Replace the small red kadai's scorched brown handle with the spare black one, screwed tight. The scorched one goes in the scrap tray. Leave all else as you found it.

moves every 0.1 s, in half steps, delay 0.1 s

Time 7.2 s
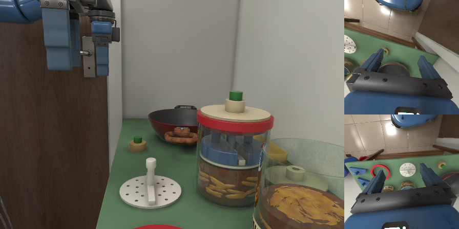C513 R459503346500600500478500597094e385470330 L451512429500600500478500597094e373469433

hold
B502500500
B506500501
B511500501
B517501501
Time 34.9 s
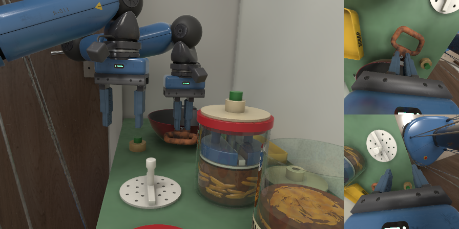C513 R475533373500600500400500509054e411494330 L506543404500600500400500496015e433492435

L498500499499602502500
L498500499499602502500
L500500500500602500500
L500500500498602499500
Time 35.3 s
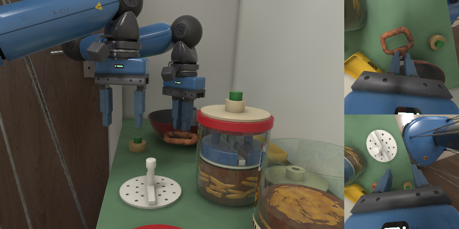C513 R475533373500600500400500509054e411494330 L506543404499600500426500568015e433492435

L500498500498604499500
L500498500500604500500
L500500500500602500500
L500500500500602500500
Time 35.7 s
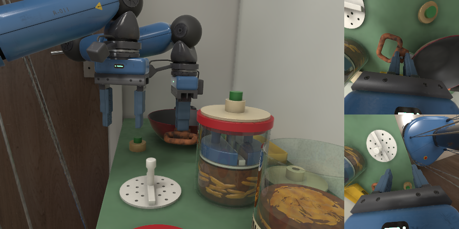C513 R475533373500600500400500509054e411494330 L506543404500600500496500600015e433492435

L500500500500602500500
L500500500500602500500
L500500500500604500500
L500500500501604498500
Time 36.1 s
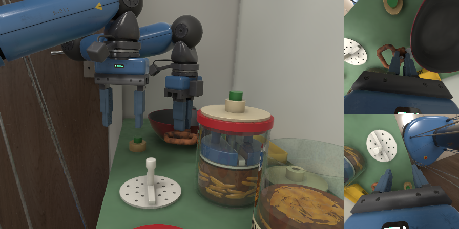C513 R475533373500600500400500509054e411494330 L506543404499600500574501567015e433492435

L500500500500602500500
L500500500500602500500
L500500500498602499500
L500500500498602499500
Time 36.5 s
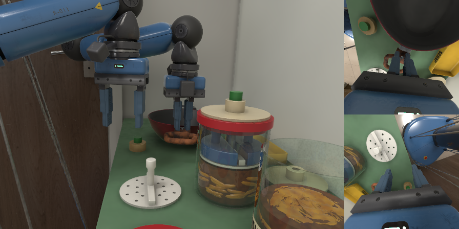C513 R475533373500600500400500509054e411494330 L506543404500600500600500505015e433492435

L500500500500602500500
L500500500500600500492
L500500500500586500500
L500500500500562500500
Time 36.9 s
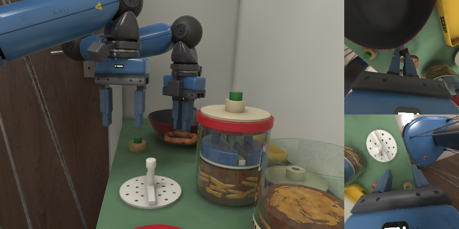C513 R475533373500600500400500509054e411494330 L506543404500600500569500428015e433492435

L500498500500510500500
L500498500500460500500
L500498500500424500500
L500498500500406500497
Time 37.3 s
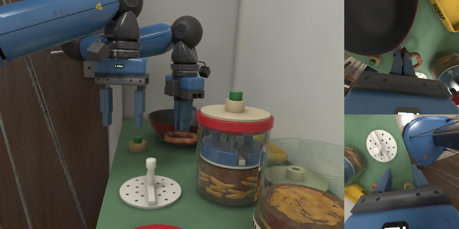C513 R475533373500600500400500509054e411494330 L506543404500600500572500431008e433492435

L500498500500398500500
L500498500500398500500
L500498500500398500500
L499498502502396501500
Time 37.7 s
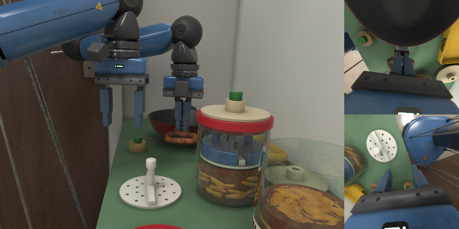C513 R475533373500600500400500509054e411494330 L506543404500600499600500491008e433492435

L497498500502396501500
L498500499500398500500
L500498500500398500500
L500498500500398500500
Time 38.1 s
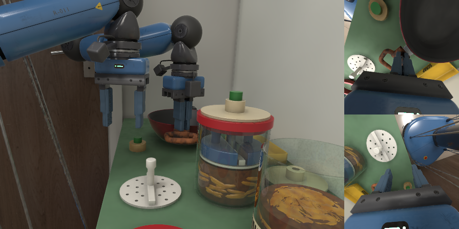C513 R475533373500600500400500509054e411494330 L506543404500600500577500564008e433492435

L500500500500398500500
L500498500500398500500
L500498500500396500500
L500498500500396500500
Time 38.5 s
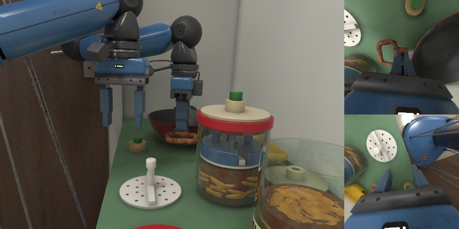C513 R475533373500600500400500509054e411494330 L506543404500600500500500600008e433492435

L500498500500398500500
L498498499500398500500
L498498499500398500500
L500498500500398500500
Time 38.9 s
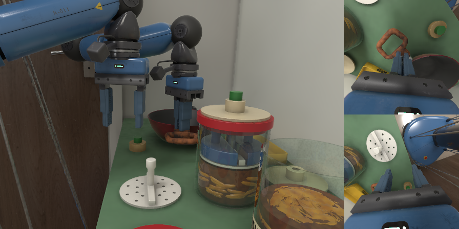C513 R475533373500600500400500509054e411494330 L506543404500600500429500571008e433492435

L500498500500396500500
L500498500500396500500
L500498500500398500500
L500498500500398500500
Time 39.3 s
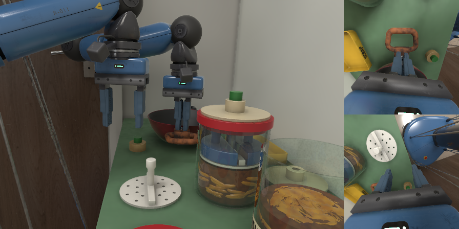C513 R475533373500600500400500509054e411494330 L506543404500600500400500500008e433492435

L500498500500396500500
L498498499500400500500
L498500499500416500500
L500498500500434500507
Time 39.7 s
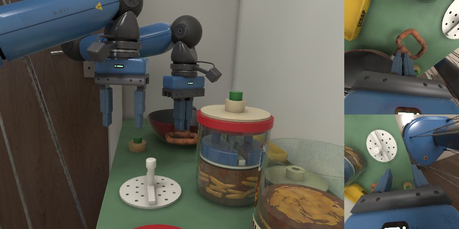C513 R475533373500600500400500509054e411494330 L506543404500600500422500437008e433492435

L500498500500462500500
hold
hold
hold
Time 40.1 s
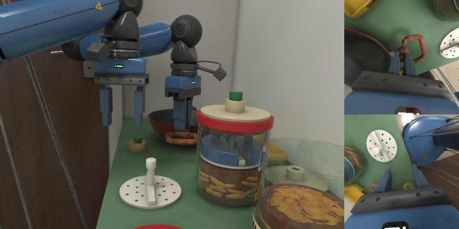C513 R475533373500600500400500509054e411494330 L506543404500600500446500416015e433492435

hold
L500500500500526500500
L500500500500556500500
L500500500500580500500
L500500500499596502500
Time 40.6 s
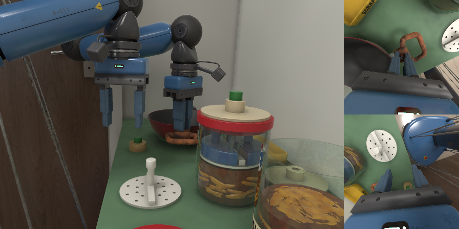C513 R475533373500600500400500509054e411494330 L506543404500600500424500435015e433492435

L500500500499602502500
L500500500500602500500
L500500500498602499500
L500498500498604499500
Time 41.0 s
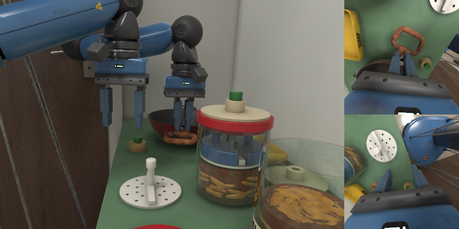C513 R475533373500600500400500509054e411494330 L506543404500600500400500506015e433492435

L500498500500604500500
L498500499500604500500
L500500500500604500500
L500500500500604500500
